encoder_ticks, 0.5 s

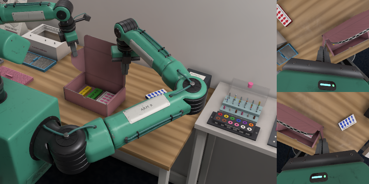R joints 101 37 -84 101 97 -93 28, 590 -132 182, 11 8 -99, 61 -80 0, 2. L joints 105 36 -90 99 100 -89 22, 600 128 181, 11 -9 -99, -67 -75 0, 2. Torso joints 499. Base. Camera -449 -711 993, 71 35 -61, 47 -88 4
3194,2467,1088,3202,3150,991,2370,2,3238,2457,1025,3177,3183,1036,2300,2,499,0,0,2048

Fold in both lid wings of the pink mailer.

3219,2441,1059,3214,3146,988,2645,0,3262,2433,998,3193,3177,1038,2578,0,499,0,0,2048
